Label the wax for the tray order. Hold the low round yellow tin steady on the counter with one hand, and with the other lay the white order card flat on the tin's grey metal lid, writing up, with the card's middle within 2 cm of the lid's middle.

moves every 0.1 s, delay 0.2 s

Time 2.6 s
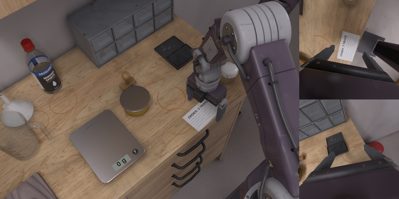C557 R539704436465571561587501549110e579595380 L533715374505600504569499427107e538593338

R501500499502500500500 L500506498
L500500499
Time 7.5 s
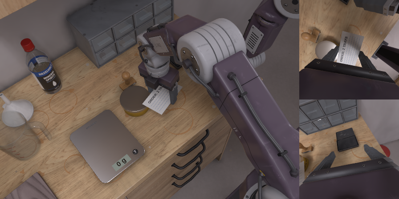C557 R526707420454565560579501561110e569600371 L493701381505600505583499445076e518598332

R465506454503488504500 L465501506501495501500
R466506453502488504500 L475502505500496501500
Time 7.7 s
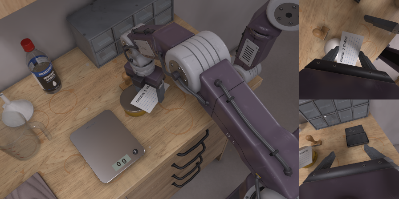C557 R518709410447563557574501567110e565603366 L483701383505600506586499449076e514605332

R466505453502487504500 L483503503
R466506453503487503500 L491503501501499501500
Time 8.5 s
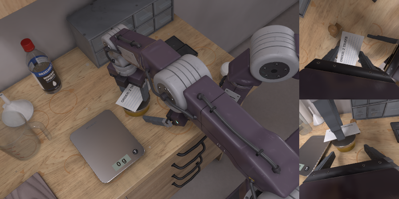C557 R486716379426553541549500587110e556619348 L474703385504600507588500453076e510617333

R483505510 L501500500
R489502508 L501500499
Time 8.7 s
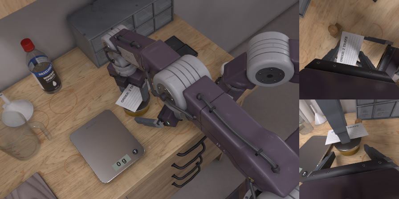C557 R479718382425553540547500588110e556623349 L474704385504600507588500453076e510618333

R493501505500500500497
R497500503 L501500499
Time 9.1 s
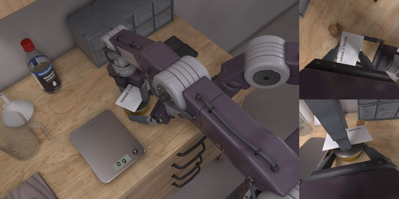C557 R476719384425553540547500588107e556626350 L474704385504600506588500452076e509619333

R501498501500500500497 L500510500
L500511499
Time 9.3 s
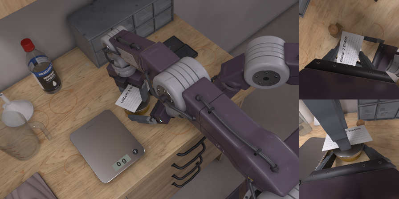C557 R476719384425553540547500589104e556626351 L473705385504600506588500453076e509620333

R501499500500500500497 L501509499
L501507499
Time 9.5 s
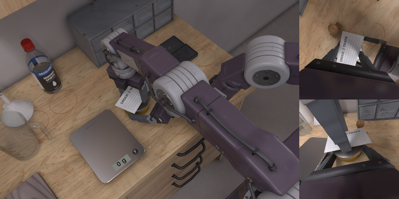C557 R475719384425553540547500589101e556626351 L473708385504600506588499453076e509624333

R502499499500500500497 L502504499
L502501499
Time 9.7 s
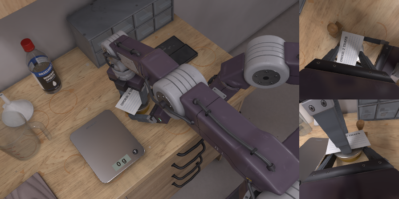C557 R475719384425553540546500589098e556626351 L473710385504600506588499453076e509625333

R501499500500500501497
R501499500
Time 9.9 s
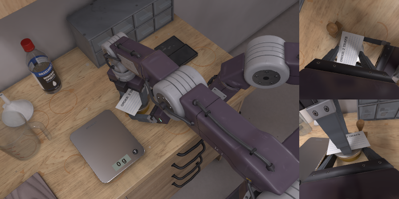C557 R476719384425553540547500589095e556626351 L473710385504600506588500453076e509626333

hold
hold
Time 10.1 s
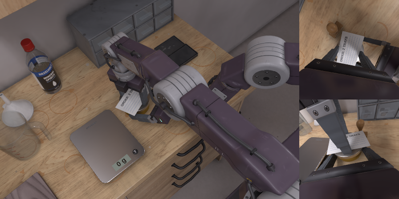C557 R476719384425553540546500589094e556627351 L473710385504600506588500453076e509626333

hold
hold
R501498501
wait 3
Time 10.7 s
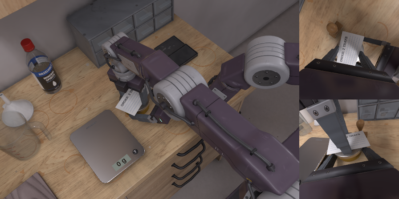C557 R476719384425553540546500589094e556627351 L473710385504600507588500453076e509626333

L502500499500500500512
hold
hold
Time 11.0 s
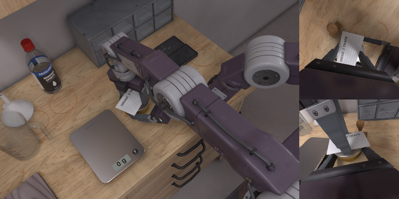C557 R476719384425553539546500589094e556627351 L473710386504600507588500453076e509626333

R502498500
L502496499
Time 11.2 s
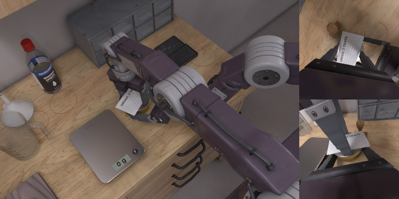C557 R476719384425553539546500589094e556627351 L473710386504600507588500453087e509626333

L502490499
R502498500500500500516 L503481498
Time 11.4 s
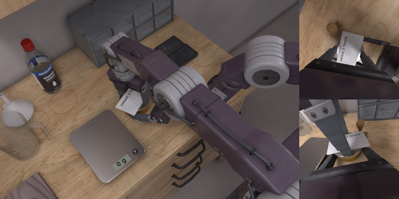C557 R476719384425553540546500589094e556626351 L473710386504600506588500453088e509626333

L503474495
L504470490
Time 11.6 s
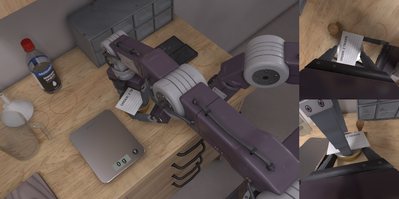C557 R476719384425553539546500589094e556626351 L473708386504600507588500453088e509625333

L505468484
L505469478
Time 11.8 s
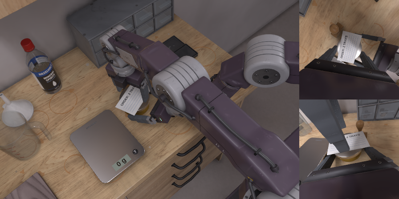C557 R476719384425553540546500589110e556626351 L473702385504600507588500453088e509618332

L506473472
R505496497 L506478471
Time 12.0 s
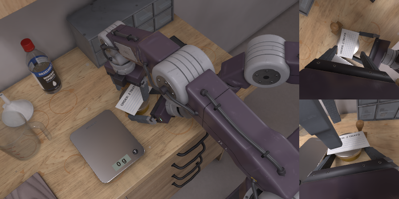C557 R476719384425553539546500589110e556626351 L474694380503600507588500453088e510603329

R513491494 L506482474
R521485490499500498500 L505486479
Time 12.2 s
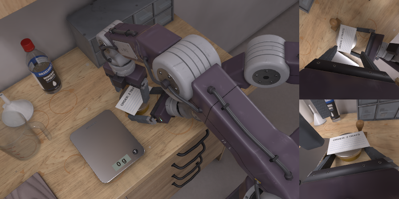C557 R476718384425553540546500589110e556625351 L475690374503600507588500453088e511594325

R527479487497501494500 L505490484
R529474486495501491500 L504494490
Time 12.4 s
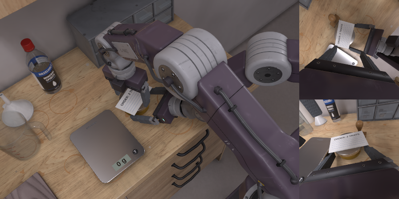C557 R480716382425554539546500589110e556620350 L475687369503600507588500453088e512589322

R527471486494500490500 L502497496
R523473489495500490500
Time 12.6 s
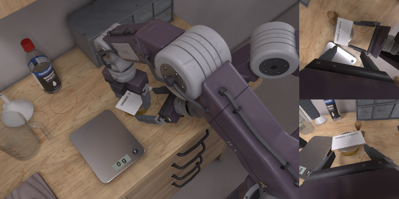C557 R485712380428558538547500588110e556616349 L476686367504600507588500453088e512588321

R517479493496501492500
R510486495497501495500 L502499500
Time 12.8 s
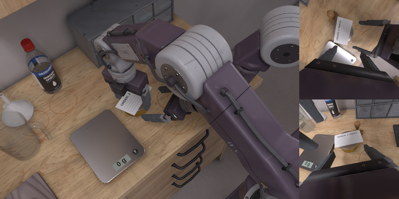C557 R491705376433566535547500588110e560601348 L476685366504600507588500453088e512587321

R505493498499500498500
hold
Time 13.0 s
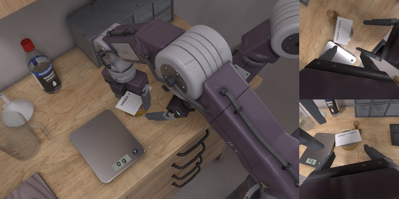C557 R493702375436569534547501588110e562596347 L476685366504600507588500453088e512587321

hold
hold
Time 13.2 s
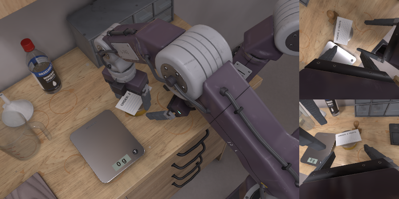C557 R493701375436569534547500588110e562596347 L476685366504600507588500453088e512587321

hold
hold
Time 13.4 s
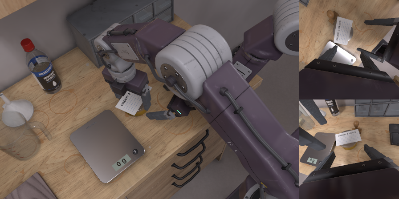C557 R493701375436569534547500588110e562596347 L476685366504600507588500453088e512587321

L502499500
hold
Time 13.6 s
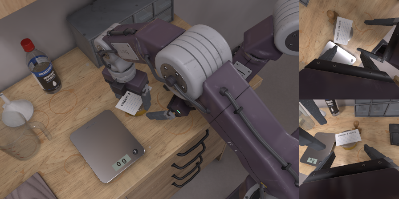C557 R493701375436569534547500588110e562596347 L476685366504600507588500453088e512587321

L502499500
hold
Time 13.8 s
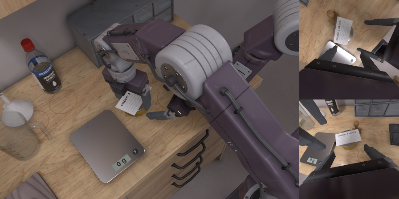C557 R493701375436569534547500588110e562596347 L476685367504600507588500453088e512587321

hold
hold
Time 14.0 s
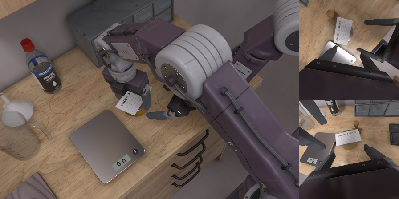C557 R493701375436569534547500588110e562596347 L476685367504600507588500453088e512587321

done
